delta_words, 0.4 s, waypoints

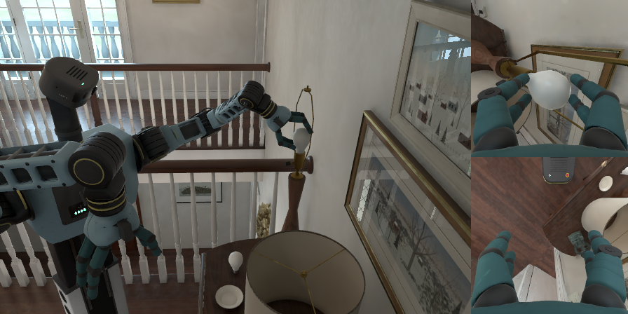R -202 499 458, 0 100 0, 68 0 73, 112, tips 19 -66 131, 19 66 131, -19 66 131, -19 -66 131. L 219 542 1055, 75 66 3, 66 -75 3, 60, tips 19 38 131, 19 -37 131, -19 -37 131, -19 38 131. Camera 1973, 1 51 86, 100 -1 0

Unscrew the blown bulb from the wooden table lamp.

R left 1 near 1 tipaway 0 L left 1 up 1 near 1 tipaway 0 open 1t500500500i500500500m500500500r500500500
